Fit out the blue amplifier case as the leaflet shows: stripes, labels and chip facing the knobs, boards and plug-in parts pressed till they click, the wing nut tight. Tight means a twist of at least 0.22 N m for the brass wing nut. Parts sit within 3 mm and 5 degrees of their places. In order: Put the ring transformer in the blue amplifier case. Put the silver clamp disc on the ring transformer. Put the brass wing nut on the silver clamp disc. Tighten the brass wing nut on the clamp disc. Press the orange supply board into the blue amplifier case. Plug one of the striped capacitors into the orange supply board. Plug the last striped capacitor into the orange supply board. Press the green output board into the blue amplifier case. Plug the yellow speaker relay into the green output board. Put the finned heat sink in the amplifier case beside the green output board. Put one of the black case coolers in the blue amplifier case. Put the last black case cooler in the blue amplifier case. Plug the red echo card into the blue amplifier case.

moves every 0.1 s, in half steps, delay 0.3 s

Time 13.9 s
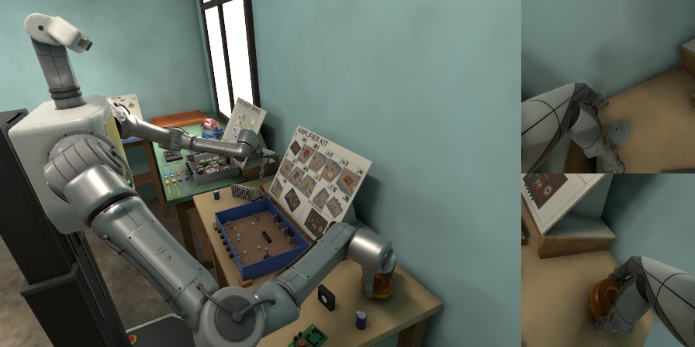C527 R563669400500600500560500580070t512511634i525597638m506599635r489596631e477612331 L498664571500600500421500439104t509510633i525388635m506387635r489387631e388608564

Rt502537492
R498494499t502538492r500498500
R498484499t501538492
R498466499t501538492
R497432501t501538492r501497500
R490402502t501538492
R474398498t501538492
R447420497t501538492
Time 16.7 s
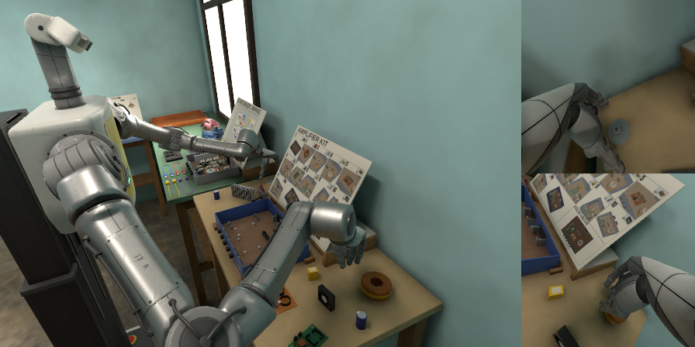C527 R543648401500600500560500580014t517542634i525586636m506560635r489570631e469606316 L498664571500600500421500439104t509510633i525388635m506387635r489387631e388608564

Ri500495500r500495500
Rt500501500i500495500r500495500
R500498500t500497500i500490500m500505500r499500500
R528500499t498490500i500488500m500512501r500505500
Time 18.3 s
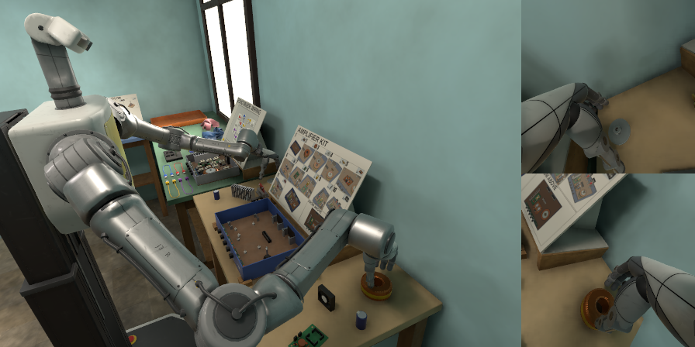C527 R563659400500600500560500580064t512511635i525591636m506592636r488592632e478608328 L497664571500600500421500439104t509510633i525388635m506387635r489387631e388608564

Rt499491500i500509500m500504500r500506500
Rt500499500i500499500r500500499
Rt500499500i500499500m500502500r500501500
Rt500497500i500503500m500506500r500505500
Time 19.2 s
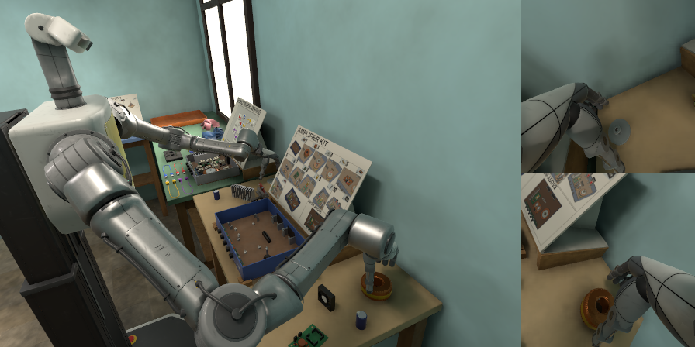C527 R563659400500600500560500580102t509492634i525611635m507610636r488611632e478608328 L498664571500600500421500439104t509510633i525388635m506387635r489387631e388608564

R500552500500502500500
R499554502
R498536499
R498518499
hold
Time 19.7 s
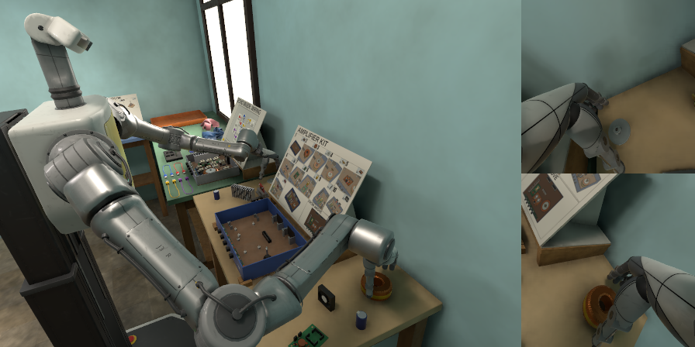C527 R564664400500600500560500580102t509492634i525611635m507610636r488611631e477610330 L497664571500600500421500439104t509510633i525388635m506387635r489387631e388608564

R497498501
hold
Rt500502500i500498500m500499500r500499500
Rt501505500i500495500m500496500r500495500
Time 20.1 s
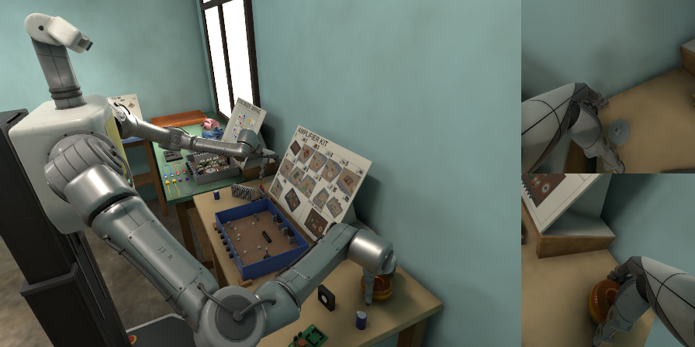C527 R564670400500600500561500580102t509492634i525610635m507610636r488611631e477612331 L498664571500600500421500439104t509510633i525388635m506387635r489387631e388608564

Rt501505500
Rt501505500i500496500m500496500r500495500
Rt501505500i500496500m500496500r500495500
Rt501505500i500496500m500496500r500495500
Rt501505500i500496500m500495500r500495500
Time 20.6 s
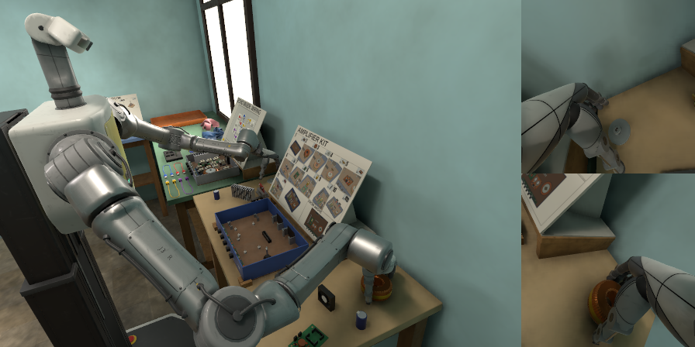C527 R564670400500600500561500580093t510496634i525606636m506607636r488607631e477612331 L498664571500600500421500439104t509510633i525388635m506387635r489387631e388608564

Rt501505500i500496500m500495500r500495500
Rt501505500i500496500m500495500r500495500
Rt501505500i500496500m500495500r500495500
Rt500500501i500496500m500495500r500495500
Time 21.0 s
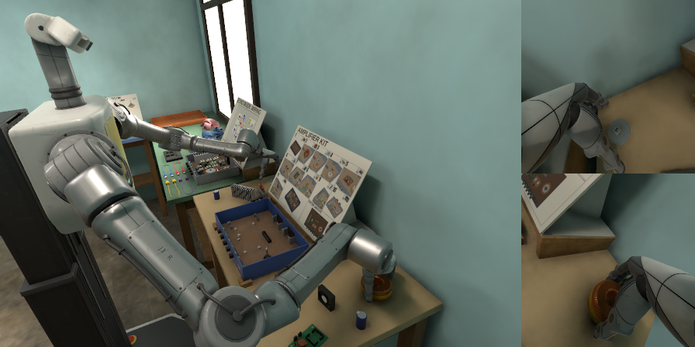C527 R564670400500600500561500580082t511503634i525601636m506602636r488601631e477612331 L498664571500600500421500439104t509510633i525388635m506387635r489387631e388608564

Rt500499500i500496500m500495500r500495500
Ri500496500m500501500r500495500
Rt500499500i500496500m500501500r500495500
Ri501500500r500499500
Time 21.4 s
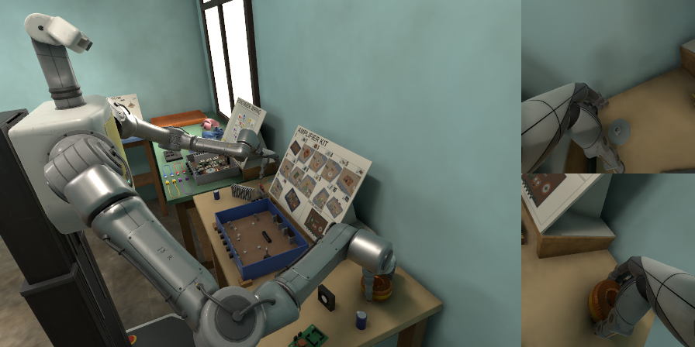C527 R564670400500600500561500579075t511505634i525596636m506597636r488595631e477612331 L498664571500600500421500439104t509510633i525388635m506387635r489387631e388608564

Rt501516500i500493500m500495499r500499500
Rt502531498i499485499m500490499r500496500
Rt503542493i498478497m500487498r500494499
Rt502539494
Rt503540493i498477497m500486498r501493499
Rt503540493
Rt502540492
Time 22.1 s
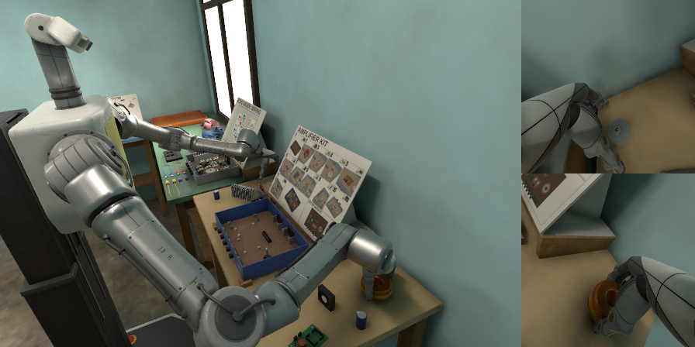C527 R564670400500600500561500579070t511507634i525592635m506595635r488591631e477612331 L498664571500600500421500439104t509510633i525388635m506387635r489387631e388608564

Rt502540492
R498496499t502540493
R498488499t502540493
R498478499t502540493
R500462500t502540493
R497452501t502540493
R496458503t502540493
R497476501t502540493
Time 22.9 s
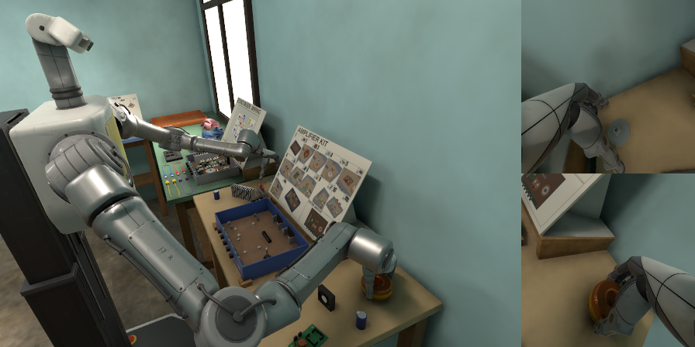C527 R564668400500600500561500579070t511507634i525591635m506595635r488591631e477612331 L498664571500600500421500439104t509510633i525388635m506387635r489387631e388608564

Rt502540493
Rt502540493
R497486501t502540493
R496456500t502540493
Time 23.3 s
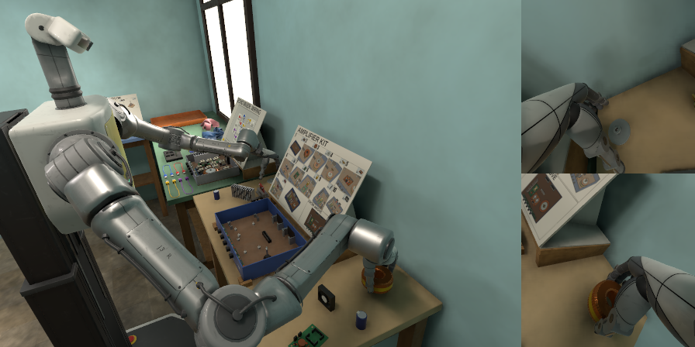C527 R564663400500600500561500579070t511507634i525591635m506595635r488591631e477609329 L498664571500600500421500439104t509510633i525388635m506387635r489387631e388608565

R489424499t502540493
R463422497t502540493
R432440496t501540493
R406466498t501540493
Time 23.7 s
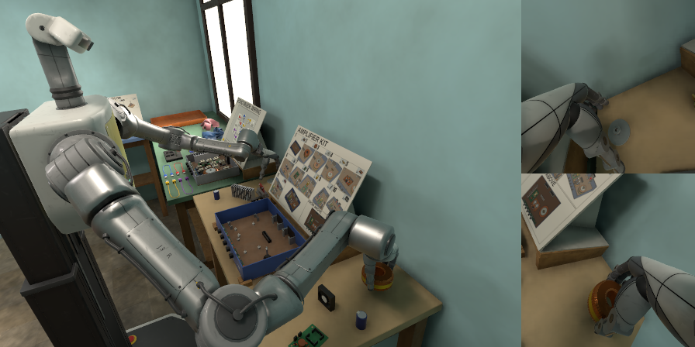C527 R564658400500600500561500579070t511507634i525591635m506595635r488591631e478608329 L498664571500600500421500439104t509510633i525388635m506387635r489387631e388608565

R395484506t501540493
R392494520t501540493
R396494536t501540493
R400496549499498502500t501540493
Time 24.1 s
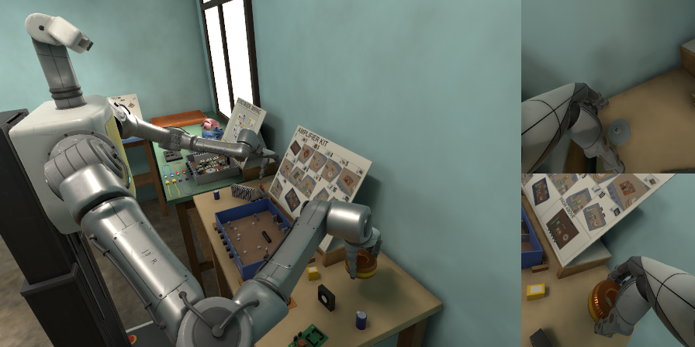C527 R549648400501600500561499579070t511507634i525591635m506595635r488591631e473605319 L498664571500600500421500439104t509510633i525388635m506387635r489387631e388608565

R402496557t501540493
R407494562t501540493
R407496562t501540493
R407496562t501540493
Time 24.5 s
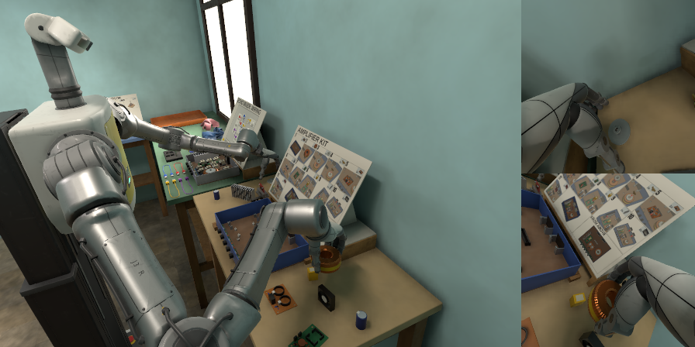C527 R528648408501600500560500580070t511507634i525591635m506595635r488591631e464610315 L498664571500600500421500439104t509510633i525388635m506387635r489387631e388608564

R407494562t501540493
R409494563t501540493
R412496560t501540493
R424510551t501540492
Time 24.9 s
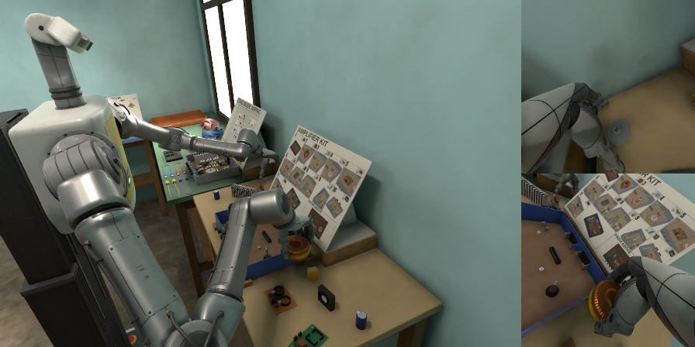C527 R509648421500600500560500580070t511507634i525591635m506595635r488591631e461618320 L498664571500600500421500439104t509510633i525388635m506387635r489387631e388608564

R441520539t501540493
R465516520t501540493
Rt501540493
R498496499t500540492
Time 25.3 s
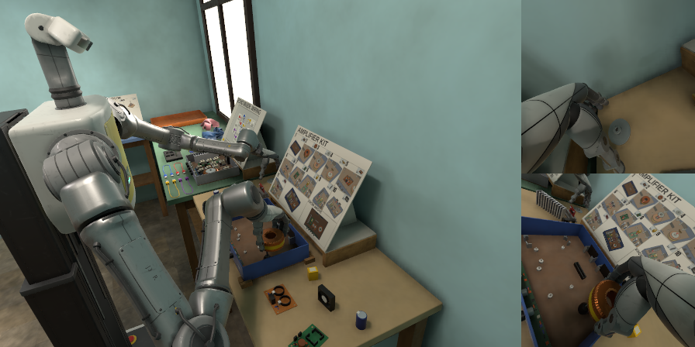C527 R492650433500600500560500580070t511507634i525591635m506595635r488591631e459628331 L498664572500600500421500439104t509510633i525388635m506387635r489387631e388608564

Rt500540492
Rt500540493
R498492499t500540493
Rt500540493 Lm500501500
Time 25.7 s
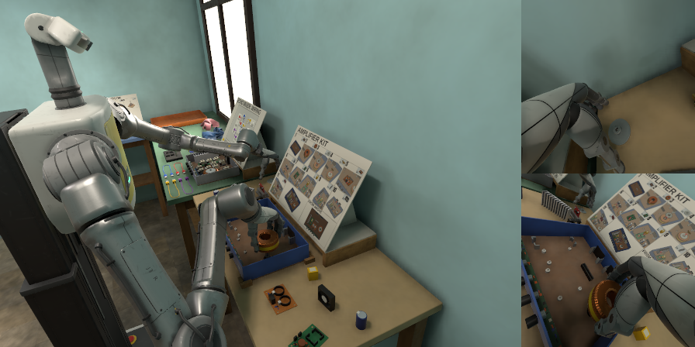C527 R489652435500600500560500580070t511507634i525591635m506595635r488591631e457632333 L498664571500600500421500439104t509510633i525388635m506387635r489387631e388608564

Rt500540493 Li497500500m499516499r500509501
Rt500540493 Li494500500m498543486r499540495
Rt500540493 Li493500500m500558462r500566467
Rt500540493 Li495500500m501545450r500555446
Rt500540493 Li497500500m502521462r502526452
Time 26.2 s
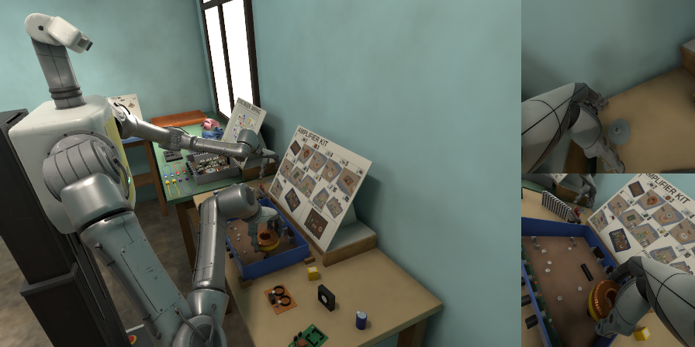C527 R489652435500600500560500580070t511507634i525591635m506595635r488591631e457631333 L498664572500600500421500439101t509510633i523388635m506398635r489393632e388608564

Rt500540493 Lm501505482r501505475
Rt500540493 Lm500501494r501500491
Rt500540493 Lm500500498r500500495
R498498499t500540493 Lt501495501i500503501
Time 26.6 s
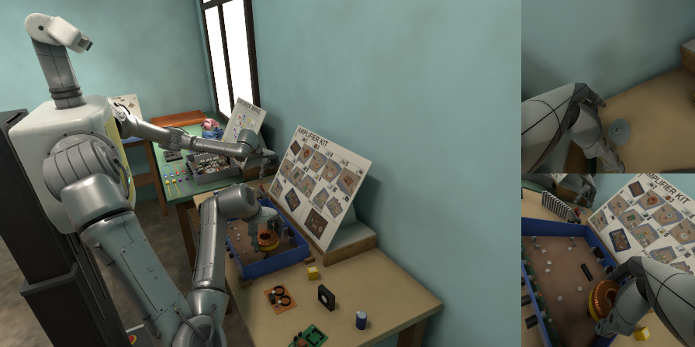C527 R489652435500600500560500580070t511507634i525591635m506595635r488591631e457631333 L498664572500600500421500439074t509510633i517388634m506453584r489457578e388608564

R498506499t500540493 Lt502491501i500507501
R498520499t500540493 Lt502489500i500509500
R498534499t500540493 Lt502490500i500510500
R499540497t500540493 Lt502491499i500509499
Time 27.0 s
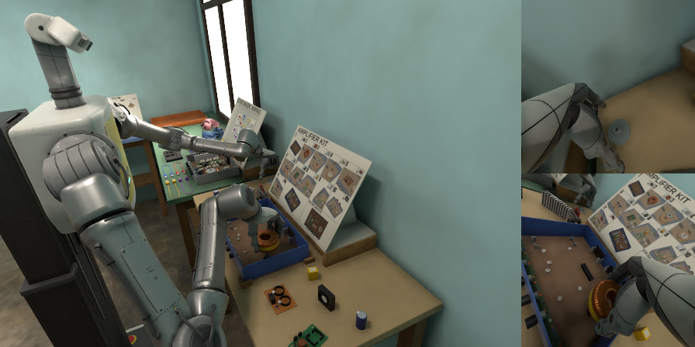C527 R490653435500600500560500580070t511507634i525591635m506595635r488591631e457631333 L498664572500600500421500439069t509507634i516391635m506453580r489457572e388608564

R499536497t500540493 Lt502490496i500510496
R498528499t499540493 Lt503490492i500511492
R496524498t499540493 Lt503490490i500510490
R496516498t499540493 Lt502490492i500509492
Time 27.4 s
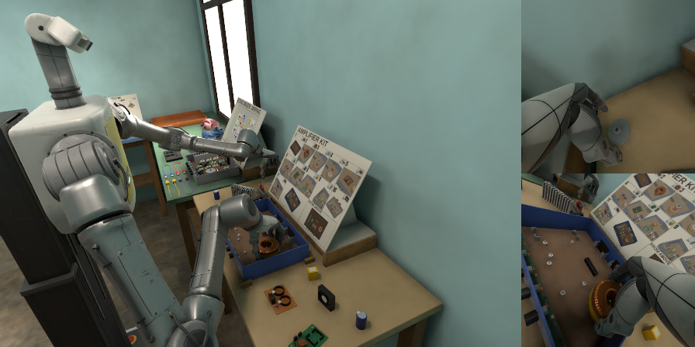C527 R490661435500600500560500580070t511507634i525591635m506595635r488591631e453633332 L498664572500600500421500439049t511494633i517405635m506453580r489457572e388608564

R498510499t499540493 Lt502491496i500509496
R498504499t499540493 Lt500496502i501505500m500500499r500500499
Rt499540493 Lt499506503i500501500m501500500
Rt499540493 Lt499504499i500501500m501500500
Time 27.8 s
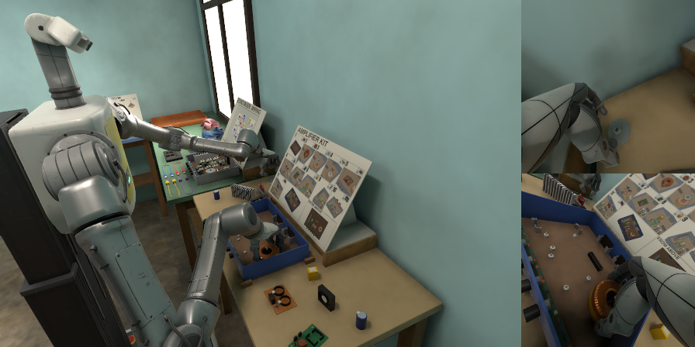C527 R490667435500600500560500580070t511507634i525591635m506595635r488591631e450635332 L498664572500600500421500439028t515480623i517419624m506453580r489457572e388608564

R498496499498500499500t499540493 Lt500500497m500500501
Rt499540493 Lt501496498r500500501
Rt499540493 Lt501496499
Rt499540493 L498498499i500501500
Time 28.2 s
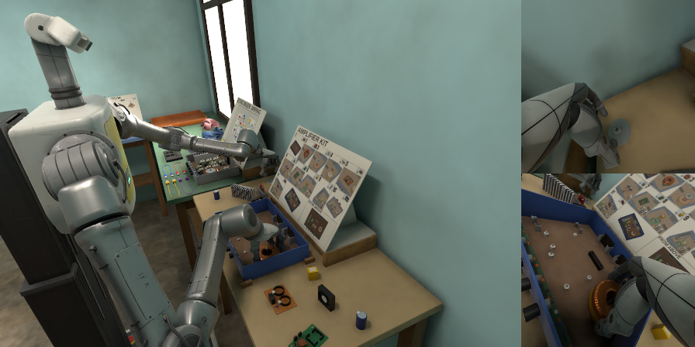C527 R490668435500600500560500580070t511507634i525591635m506595635r488591631e449635332 L497664572500600500421500439028t514482624i517422624m507453580r489457571e388608564

Rt499540493 L500516500t501491498i502510497m500500498r500500498
Rt499540493 L500540500t500499500i500500499m500500499r500500499
Rt499540493 L500546500t500499500i500498500
Rt499540493 L498534499m500500501r500500501
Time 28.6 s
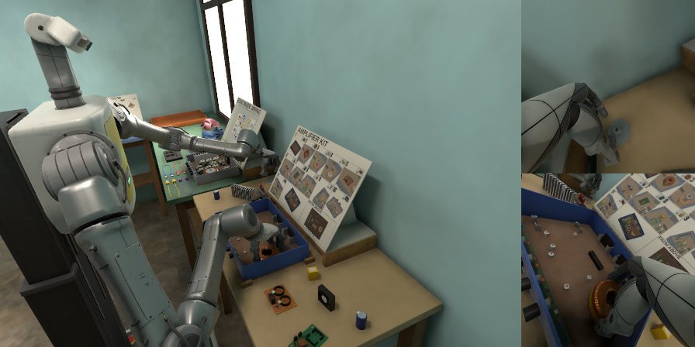C527 R490668435500600499560500580070t511507634i525591635m506595635r488591631e449635332 L498664572500600500421500439023t515477622i517424624m507453581r489457572e388608564

Rt499540492 L498518499
Rt499540492
Rt499540493
Rt498540493 Li499499501
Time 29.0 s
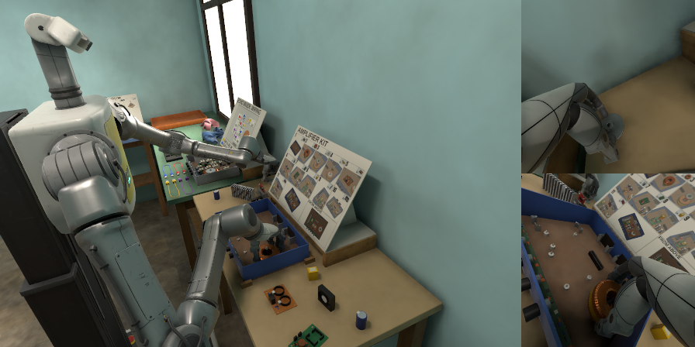C527 R490668435500600499560500580070t511507634i525591635m506595635r488591631e449635332 L498673572500600500421500439021t515475622i517424623m507453580r489457571e389612562

R498500499t498536495i498480498m500488499r501494500
Rt499517499i499491500m500495500r500497500 Lt500496501i500503501
R498498499t500500499i500501500m500501500r500501500
Rt500499500 Lt501496501i501504501
Ri500501500m500501500r500501500 L496502498t501495500i501504500
Rt500500501r500501500 Lt501495500i501505500
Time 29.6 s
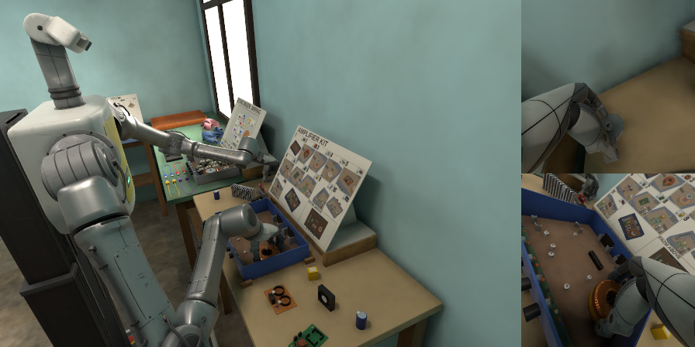C527 R490668435500600500560500580071t511506634i526592635m506595635r488591631e449635332 L498673572501600500421501439018t516473622i517425623m507453580r489457571e389613561

R498498499t500499500i500501500m500502500r500502500 Lt501495500i500504500
Rt499495500i500505500m500506500r500507500 Lt501495500i500504500
Rt499493499i499509500m500509500r500509500 Lt501495500i500504501
Rt499493500i499510500m500510500r500511500 Lt500500499i500504501
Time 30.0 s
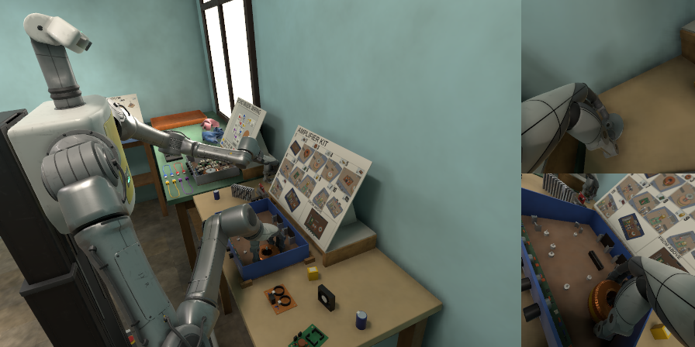C527 R489668435500600499560500580075t511504634i526594635m506597635r488592631e449635332 L498673572501600500421501439011t517468622i518429623m507453580r489457571e389613561

Rt499495500i499508500m500508500r501509500 Lt500501500i501505501
Rm500504500 Li501506500
Rm500500499 Li501505500
R500492500m500498500 Li500506500
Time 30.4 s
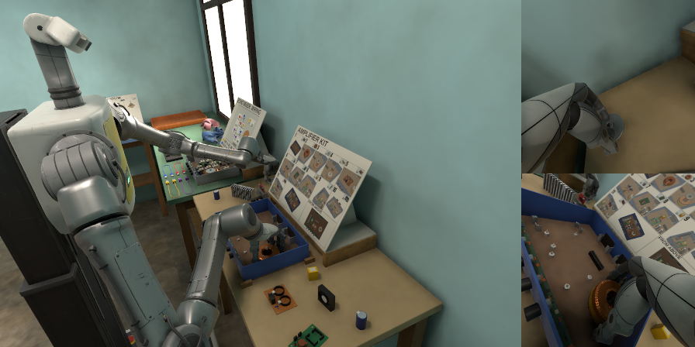C527 R489667435500600499560500580092t510497633i525604636m507607635r488604631e449635332 L498672572501600500421501439008t517466622i518432624m507453580r489457571e389613561

R498482499m500497500
R498460499t500501500 Li500506500
R498434499m500499500 Li501506500
R506424489500490500500 Li500502499
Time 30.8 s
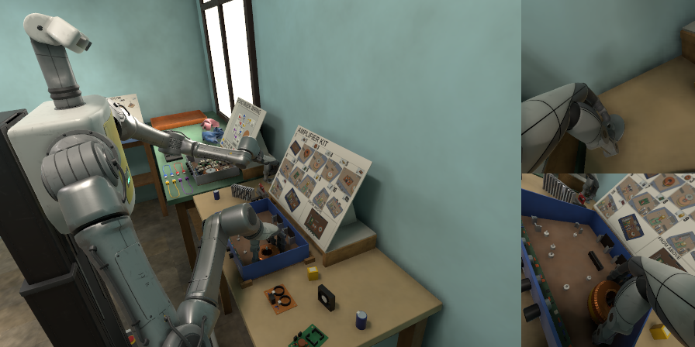C527 R490667435500600499560501580096t509495634i525607636m507608635r489607631e450635332 L498672572501600500421501439007t517468623i519436624m507453580r489457571e389613561

R510430476500474500500 Lt501492498i501506497m500500499r500500499
R517450459499448502500 L496498498t502486496i502510495m500500496r500500497
R523468447499424502500e559378413 L498488499t502483494i503513493
R529480436501410503500e559358418 L500464500t501485495m500500497r500500497
